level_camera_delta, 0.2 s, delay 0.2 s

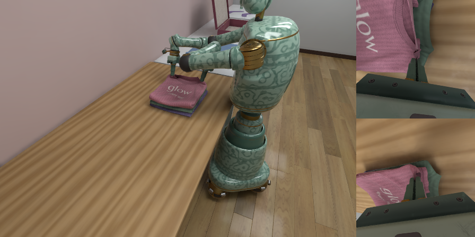R -28 626 1323, -9 97 -23, 37 25 89, 3. L 168 636 1263, -26 96 -8, 59 22 78, 2. Base. Camera 725, 1 61 80, 100 -2 0

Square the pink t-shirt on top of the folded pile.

R504511522486485511497 L508506508483499506498 B500500500
